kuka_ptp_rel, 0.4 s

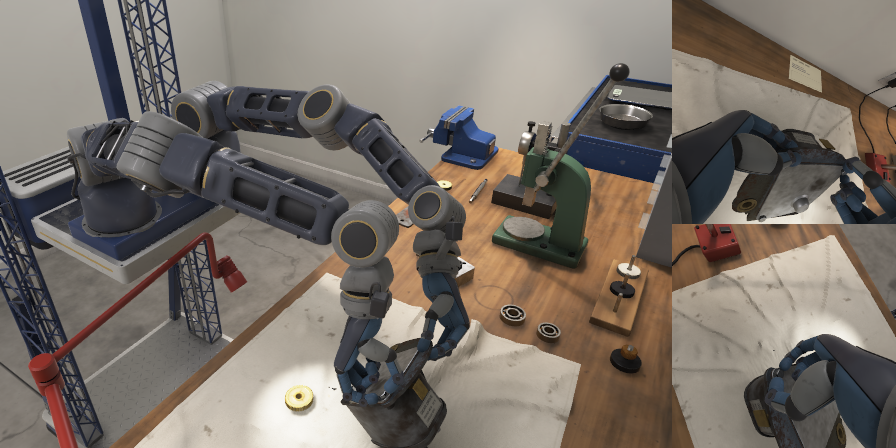R joints 23 67 48 48 117 -72 -4, 915 -261 148, 71 0 -71, -63 -46 -63, 5, tips 15 27 90, 16 53 92, 6 36 59, -8 34 52. L joints 4 77 51 42 -8 37 59, 926 -161 154, -6 -96 -28, -74 -14 66, 0, tips 12 -34 104, 17 -45 104, 2 -45 105, -10 -45 102. Torso joints 626. Camera 1123 -674 704, -48 70 -54, 83 56 -1

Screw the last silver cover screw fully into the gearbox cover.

R: PTP_REL {A1 -1.86, A2 -8.72, A3 -13.13, A4 24.13, A5 -28.85, A6 15.93, A7 -4.23}
R: GRIP(5.8)
R: SET_index({index_x -1.2, index_y -0.3, index_z -0.1})
R: SET_middle({middle_x 0.0, middle_y 0.0, middle_z 3.0})
R: SET_ring({ring_x 0.0, ring_y 0.0, ring_z 2.9})
